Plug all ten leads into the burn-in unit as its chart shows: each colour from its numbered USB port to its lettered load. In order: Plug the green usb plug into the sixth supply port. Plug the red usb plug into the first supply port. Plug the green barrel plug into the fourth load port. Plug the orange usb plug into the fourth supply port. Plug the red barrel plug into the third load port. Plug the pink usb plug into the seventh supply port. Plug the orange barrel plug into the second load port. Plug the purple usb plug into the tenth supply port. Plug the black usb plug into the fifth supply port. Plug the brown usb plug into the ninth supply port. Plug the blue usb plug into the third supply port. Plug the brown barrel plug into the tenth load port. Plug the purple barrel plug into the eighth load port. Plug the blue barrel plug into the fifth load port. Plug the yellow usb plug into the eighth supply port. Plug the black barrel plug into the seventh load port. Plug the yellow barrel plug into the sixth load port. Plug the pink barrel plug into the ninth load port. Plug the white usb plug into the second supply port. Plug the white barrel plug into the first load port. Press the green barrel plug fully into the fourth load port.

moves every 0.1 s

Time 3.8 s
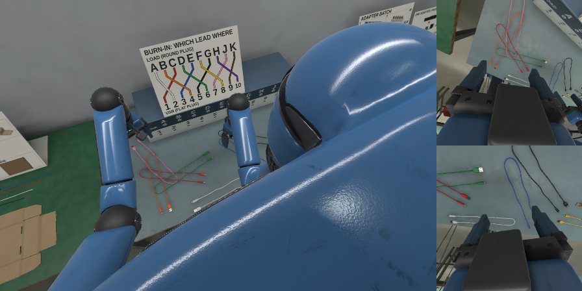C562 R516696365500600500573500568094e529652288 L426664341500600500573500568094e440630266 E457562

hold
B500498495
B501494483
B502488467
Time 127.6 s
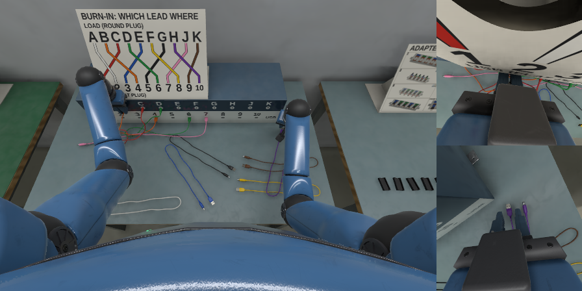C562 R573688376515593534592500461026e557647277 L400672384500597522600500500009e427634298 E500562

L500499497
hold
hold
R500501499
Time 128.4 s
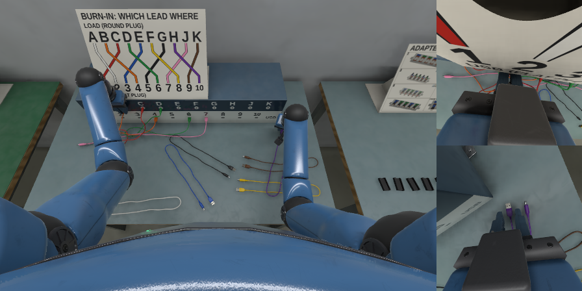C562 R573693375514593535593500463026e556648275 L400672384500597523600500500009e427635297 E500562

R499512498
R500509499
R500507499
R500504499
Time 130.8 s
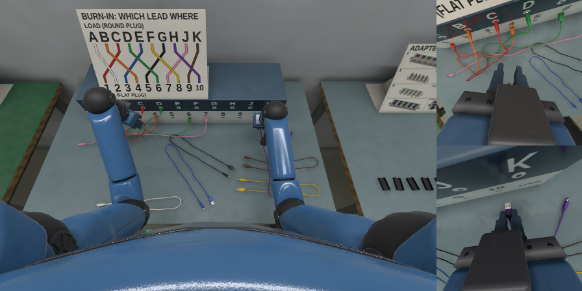C562 R544687375501593538600500499013e551648274 L425659358502594535589514457026e439647275 E500562

R489508513 L547498476503527505500
R495505509 L547500477502527504500
L548501478502528503500
L549503479501528502500
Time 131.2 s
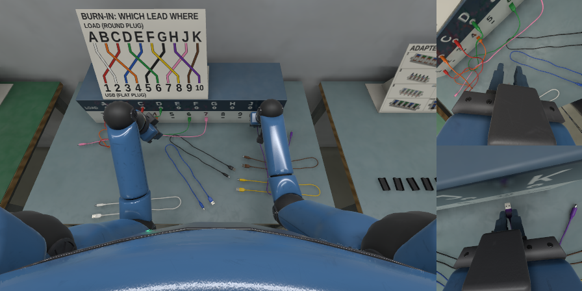C562 R542689378500593538600500501013e551647277 L445659348510593536564521426026e444650263 E500562

L549504480500528501500
L549506481499528500500
L549508482499528500500
L550510484499528499500
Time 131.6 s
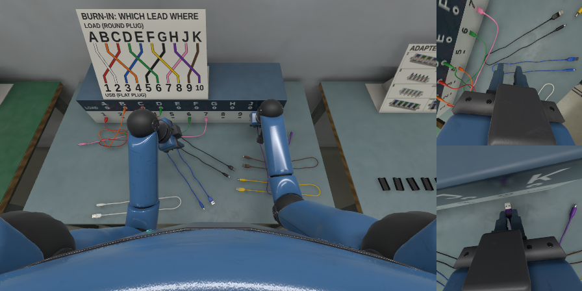C562 R543689378500593538600500501013e551647278 L464662341521593529532522408026e447651258 E500562

L550511484498528499500
L550513485498529499500
L549514487497529498500
L548517488496528497500
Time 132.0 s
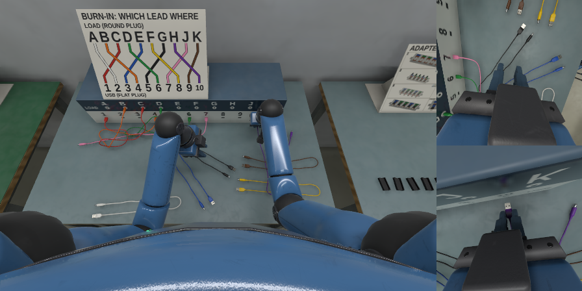C562 R543689378500593538600500501013e551647278 L488668334533594512486518403026e449651259 E500562

L548520490495528497500
L544523493494526498500
L539525496493522499500
L531526499493516500500
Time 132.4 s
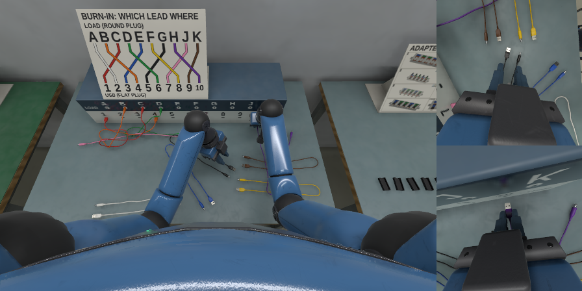C562 R543689378500593538600500501013e551647277 L505677331535593493455510411026e454650266 E500562

L522525501493510500500
L513522504493505501500
L506518505494502502500
L502510503
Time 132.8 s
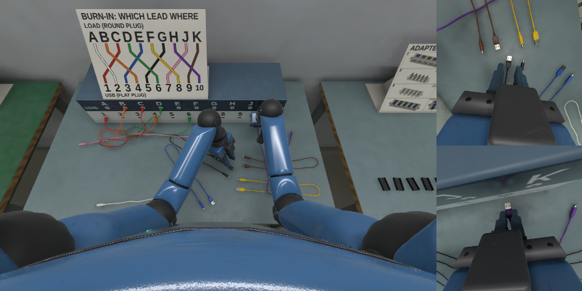C562 R543689378500593538600500501013e550647277 L511687332532593480447500415026e458647273 E500562

L501503501
hold
hold
hold
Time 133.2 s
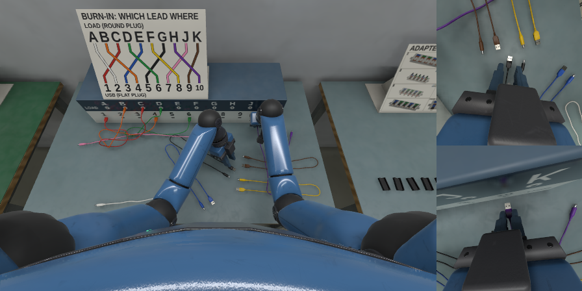C562 R543689378500593538600500501013e551647278 L511688333532593480447500415026e458647274 E500562

R500500502
R500500505
R500499506
R500499506501500500500
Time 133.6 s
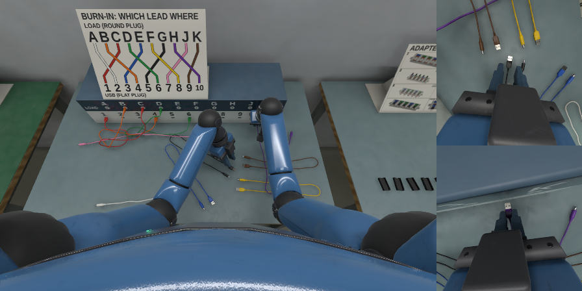C562 R543689380500592538600500501013e550646279 L511688333532593480447500415026e458647274 E500562

R500500505
R500500504
R500500504
R500500505
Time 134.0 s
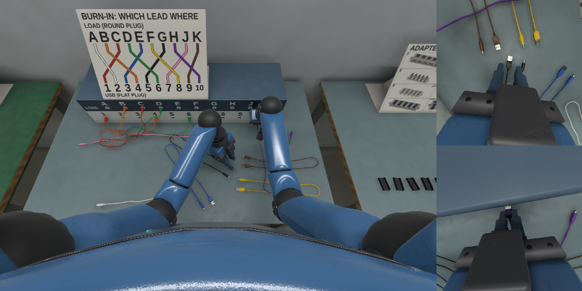C562 R543689382500592538600500501013e550646281 L511688333532593480447500415026e458647274 E500562

R500499505
R500498505
R500499507
R500499507
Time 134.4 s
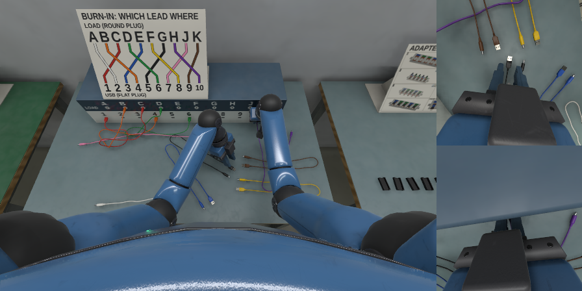C562 R543689384500593538600500501013e550645283 L511688333532593480447500415026e458647274 E500562

R500499508
R500499509
R500499509
hold
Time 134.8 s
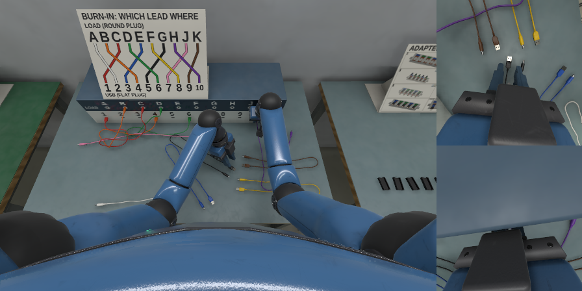C562 R543689386500593537600500501013e550644285 L511688333532593480447500415026e458647274 E500562

R500499503
R500499500
R500499498
R500498496
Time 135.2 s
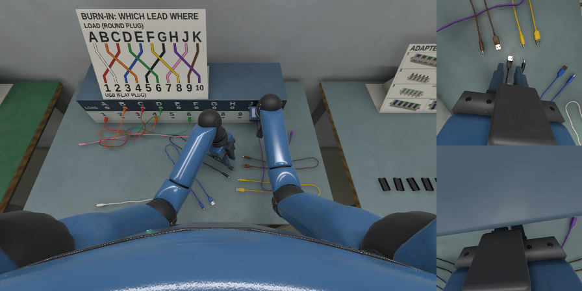C562 R543689385500592538600500501013e550645283 L511688333532593480447500415026e458647273 E500562

R500498496
hold
hold
L501508497
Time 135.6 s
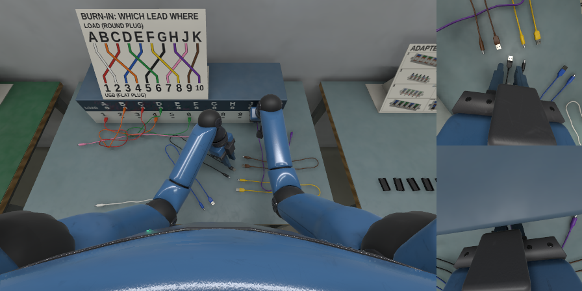C562 R543689384500592539600500501013e550645282 L511688333532593480447500415026e458647273 E500562

L502517495
L501519495
L501516497
L500513498
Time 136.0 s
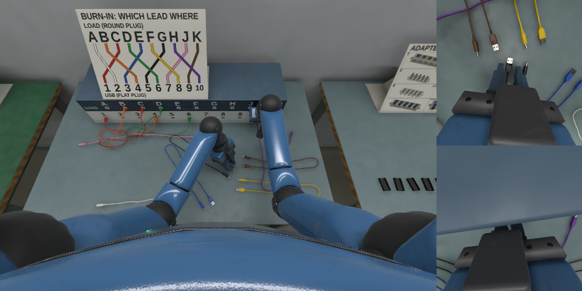C562 R543689384500592539600500501013e550645282 L512696331532593480447500415026e458648271 E500562

L500510498
L500507498
L500504498
L500502499
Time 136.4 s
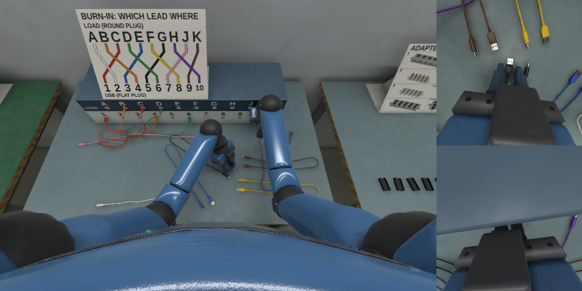C562 R543689384500592539600500501013e550645282 L512699331532593480447500415025e458648271 E500562

hold
hold
R500498495499500500514 L500501499500499501475
R500498495499500500513
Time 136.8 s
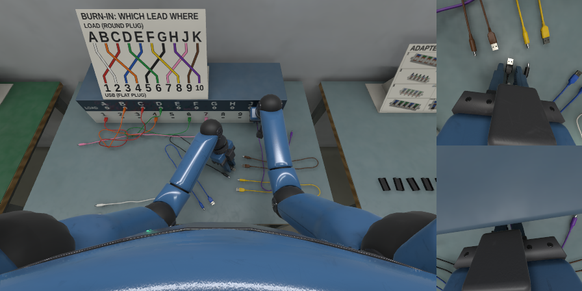C562 R543689384500592539600500501013e550645282 L512699331532593480447500415025e458648271 E500562

L500501498501500500500
hold
hold
hold
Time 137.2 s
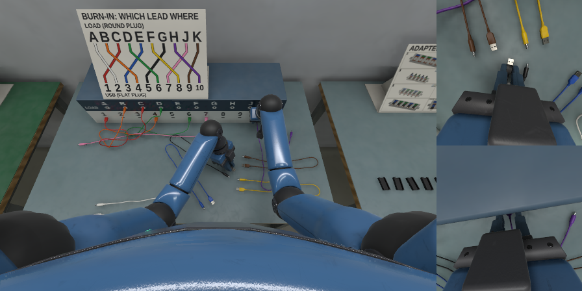C562 R543689384500592539600500501026e550645283 L512699332532593481447501415013e458648272 E500562

R500501501 L500501501499500500500
hold
hold
L500501500
hold
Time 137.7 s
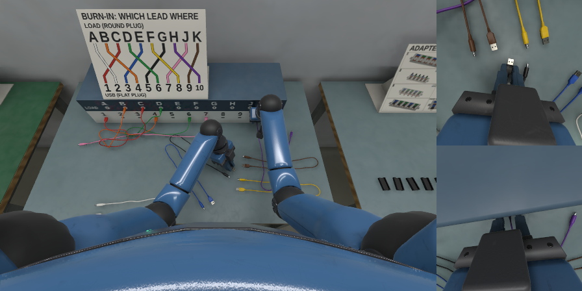C562 R543689384500592538600500501026e550645282 L512699331532593480447500415013e458648272 E500562

hold
hold
R500500501
hold
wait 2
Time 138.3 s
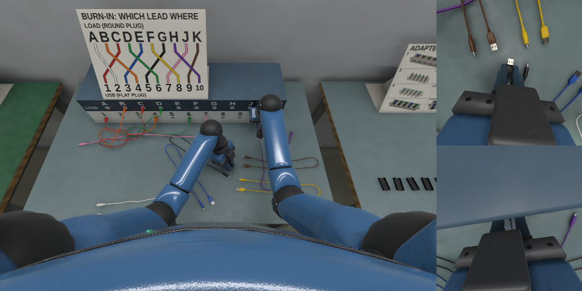C562 R543689384500592538600500501026e550645283 L512699331532593480447500415013e458648272 E500562

R500492492 L497490502
R499483482500499500500 L493480504500499500500
R498478474498491499500 L486473508500494502500
R497476469496482498500 L479471511500487505500
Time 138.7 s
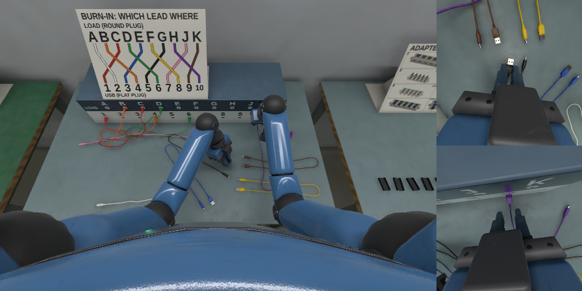C562 R542681375497593537599499510026e551647278 L507690334531593483453499412013e457648272 E500562

R496477467495476498500 L475475514499480507500
R495481466495472498500 L474481515499475508500
R495485466495470499500 L474485516500474507500
R494487464496470500500 L473487516500473507500
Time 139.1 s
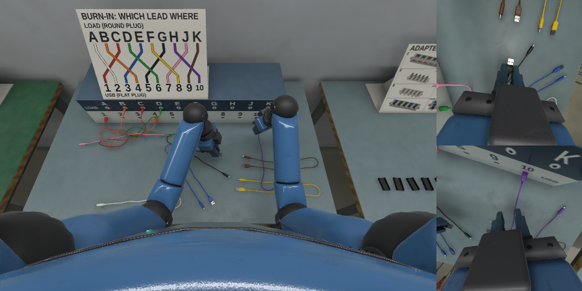C562 R540673360486595527587499550026e552649272 L496682341526596493489495401013e455648273 E500562

R492490463498470500500 L473488516501472506500
R491494462499469501500 L473489517502472505500
R491499462501469501500 L472491517502472504500
R490504463502469502500 L472492517502472504500
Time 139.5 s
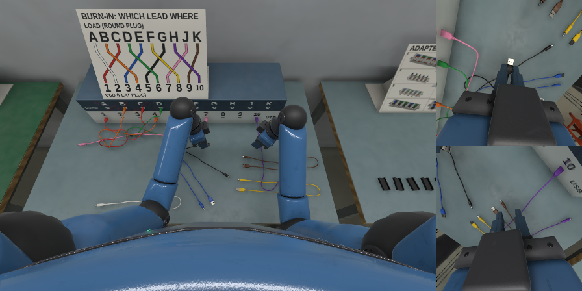C562 R536672344474595518555499583026e553651263 L484678348519598505532498405013e453648273 E500562

R489512466502470503500 L472494518502472503500
R489519470501471504500 L472495519503473502500
R491525480500475504500 L472496519504473501500
R494529490499481504500 L471498519504472501500
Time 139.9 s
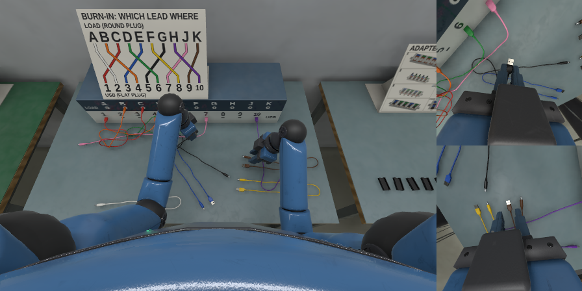C562 R532681333464593507518500598026e553652254 L471676357513598516569503427013e451648274 E500562

R497527498499489502500 L471500519504472500500
R499520502500496500500 L473501520505472499500
R499511503 L473503521506472498500
L474506521507473497500
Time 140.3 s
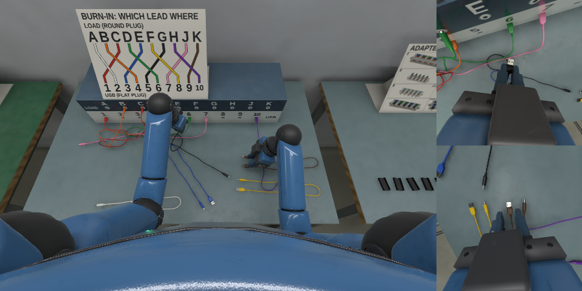C562 R531688333463593504511500599026e553652253 L460676364507596526591505458013e448648274 E500562

L475509520507473496500
L477513520506474496500
L481517520505480497500
L486519519504487497500
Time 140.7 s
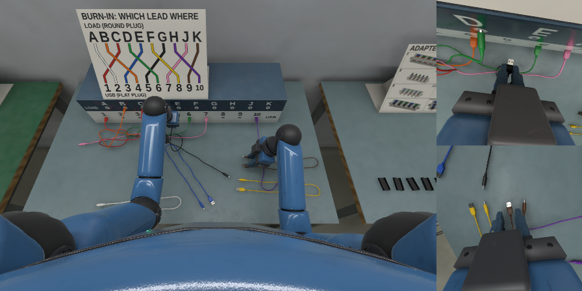C562 R531688333463593504511500599026e554652253 L449683374500593536600501497013e447648275 E500562

L492518515503494498500
L496515510
L499509504
L500503501500500500500
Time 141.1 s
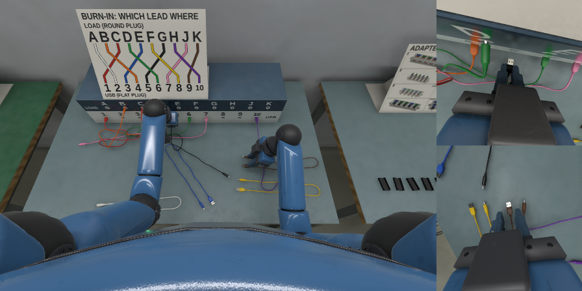C562 R531688333463593504511500599026e554652253 L448689378500593538600500500013e446647277 E500562

hold
hold
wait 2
L500500502
L500500504500500501500
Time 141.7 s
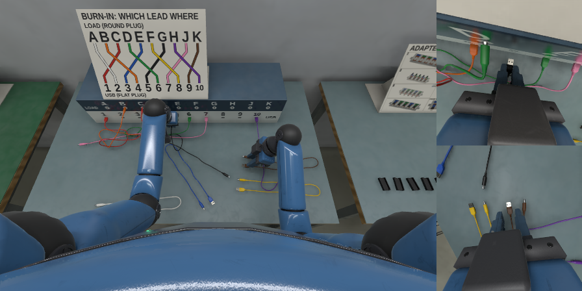C562 R531688333463593504511500599026e554652253 L448689379500593537600500500013e446647277 E500562

L500499506
L501499506
L501500505
L500500505
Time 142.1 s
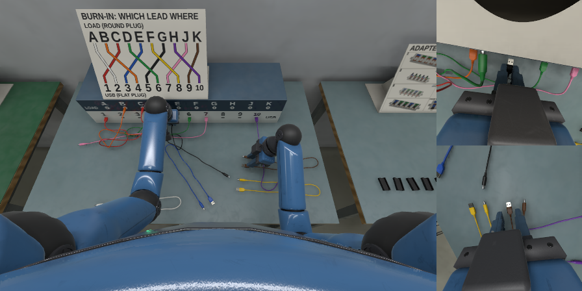C562 R531688333463593504511500599026e553652253 L448689381499593537600501500013e446646280 E500562

L500500505
L500500505
L500499505
L500499505
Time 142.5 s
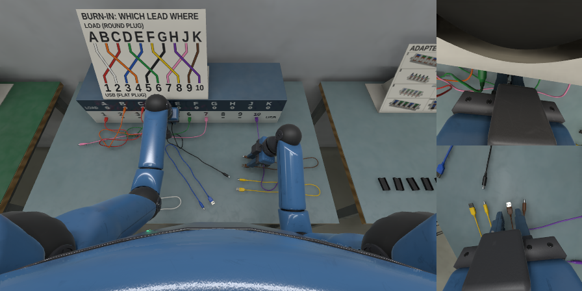C562 R531688334463593504511500599026e554652253 L448689383499593537600501500013e447645282 E500562

L500499506
L500499506
L500499507
L500499508
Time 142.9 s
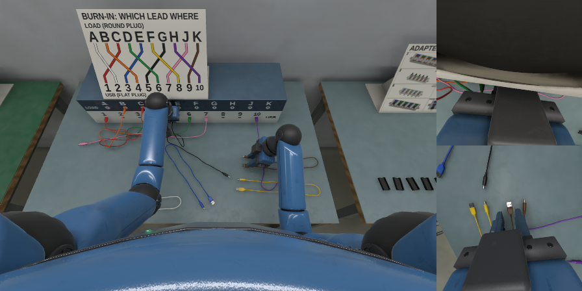C562 R531688334463593504511500599026e553652254 L448689385499593536600501500013e446644284 E500562

L500500509
L500500510
hold
L500500505
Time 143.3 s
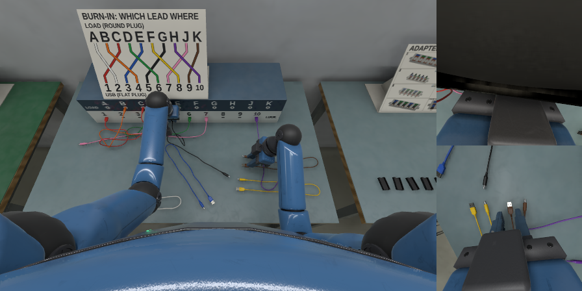C562 R531688334463593504511500599026e553652254 L448689386499593536600501500013e446644286 E500562

L500499503
L500499500
L500499498
L501499497
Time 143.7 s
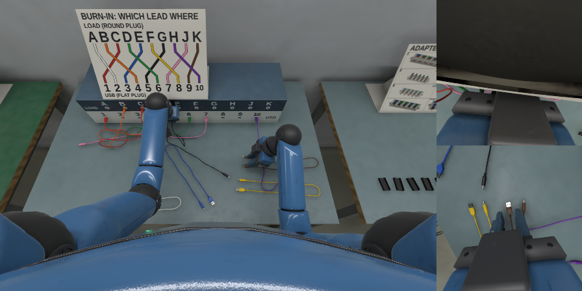C562 R531688333463593504511500599026e554652253 L448689385499593537600501500013e446644283 E500562

hold
hold
R500508498
R500517498
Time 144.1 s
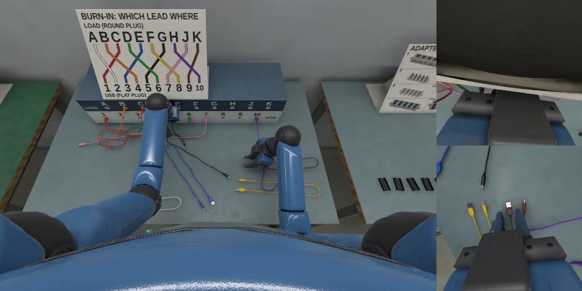C562 R531690333463593504511500599026e554652252 L448689385499593538600501500013e447645283 E500562

R500519498
R500516498
R500513498500501500500
R500510499 L500499497
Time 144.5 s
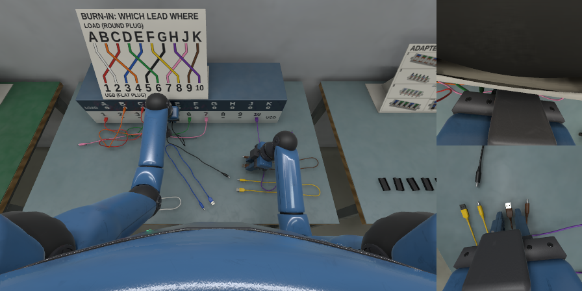C562 R531697333463593504512500599026e554652251 L448689385499592538600501500013e447645283 E500562

R500507499
R500504499
R500502499
hold
R500501499500500500474 L501499497500500500514
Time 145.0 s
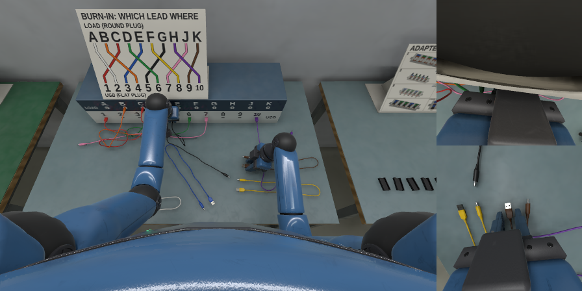C562 R531699333463593504512500599026e554652250 L448689385499592538600501500013e447645283 E500562

L501499497499500500513
L500499497499500500500
hold
hold
